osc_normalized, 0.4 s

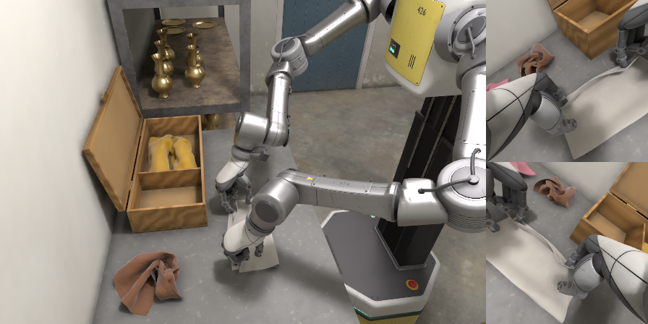R 632 207 26, -30 11 -95, 94 20 -27, 21, tips 15 27 134, 16 82 137, 7 47 80, -11 43 71. L 633 384 26, -28 -12 -95, -96 7 27, 20, tips 15 -28 134, 15 -80 137, 7 -47 80, -11 -43 71. Base. Camera 710 925 742, -9 -78 -61, -99 12 0

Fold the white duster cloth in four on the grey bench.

[0.108, 0.002, 0.017, 0.042, -0.183, -0.001, 0.65, 0.000, 0.000, 0.000, 0.006, -0.060, -0.006, 0.000, 0.000, 0.000, 0.000, 0.000, 0.000, 0.106, 0.002, 0.021, -0.012, -0.184, -0.002, 0.67, 0.000, 0.000, 0.000, 0.009, 0.056, -0.010, 0.000, 0.000, 0.000, 0.000, 0.000, 0.000, 0.000, 0.000, 0.000]
